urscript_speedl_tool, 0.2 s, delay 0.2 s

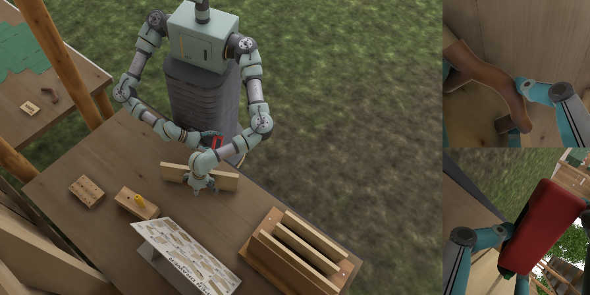R -9 1314 793, 90 43 -12, 42 -90 -9, 78, tips 0 -9 144, 60 41 149, -46 39 151. L -81 1298 565, -10 99 -3, -14 -5 -99, 83, tips 0 4 144, 60 -36 147, -64 -41 147. Base. Camera 2141, 2 86 52, 100 -2 0

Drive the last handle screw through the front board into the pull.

speedl(in_tool([-0.002, -0.009, -0.002, 0.00, 0.00, 0.00]), a=5) # right
rq_move(141) # right
set_thumb([0.000, 0.000, 0.000]) # right
set_index([0.000, 0.000, 0.000]) # right
set_middle([0.000, 0.000, 0.000]) # right
speedl(in_tool([-0.001, -0.002, 0.003, -0.01, -0.02, -0.01]), a=5) # left
rq_move(132) # left
set_thumb([0.000, 0.000, 0.000]) # left
set_index([0.000, 0.000, 0.000]) # left
set_middle([0.000, 0.000, 0.000]) # left
set_base([0.000, 0.000, 0.00])
